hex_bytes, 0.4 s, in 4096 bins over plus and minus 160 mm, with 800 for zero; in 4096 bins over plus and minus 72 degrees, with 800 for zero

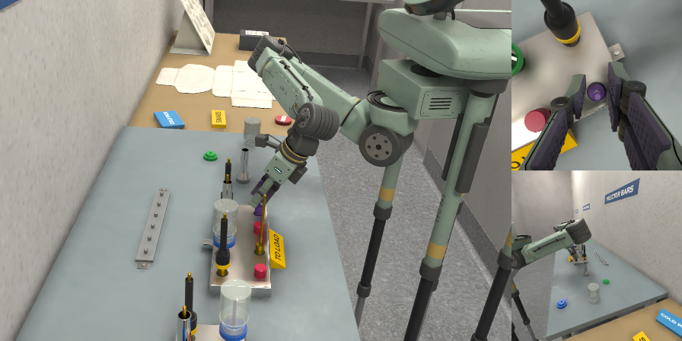R 55 644 1073, -42 89 20, 43 -1 90, 22. Base. Camera 715, 3 47 88, 100 -7 0

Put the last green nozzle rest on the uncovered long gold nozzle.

A0C84C5587F87F181BD10800800800
